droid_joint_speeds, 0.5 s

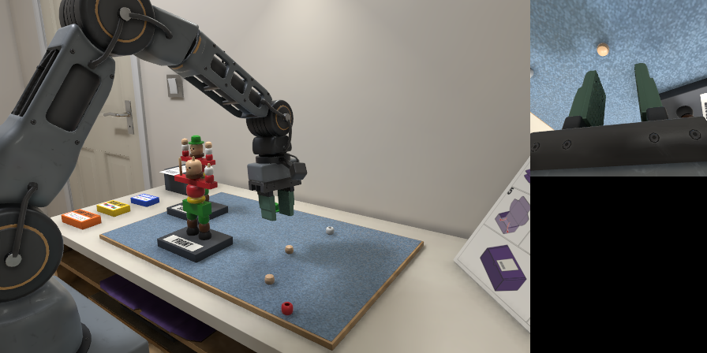R joints 7 25 99 -8 57 -77, 513 -81 109, -4 -12 -99, -96 26 1, 34. Torso joints 424. Base. Camera -64 -521 382, 75 61 -26, 63 -78 -2

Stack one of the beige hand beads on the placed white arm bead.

[0.10, 0.27, -0.09, -0.02, -0.19, -0.10, 0.64, 0.000, 0.000, 0.000, 0.000]
